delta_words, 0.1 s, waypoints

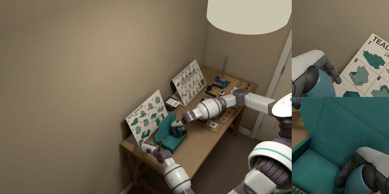R 149 1438 1133, 12 99 -9, -77 15 62, 7, tips 21 44 153, 29 72 155, 6 72 155. L -109 1382 1040, -5 44 90, 100 0 6, 25, tips 22 -27 153, 22 -89 155, 8 -54 93. Base. Camera 1493, -5 66 75, 100 8 0

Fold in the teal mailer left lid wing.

R left 1 down 35 away 1 tipnear 4 tipright 5 close 7t500505500i501494500m500494500 L up 1 tipaway 0 open 1t500500500i500500500m501500500 B500500500
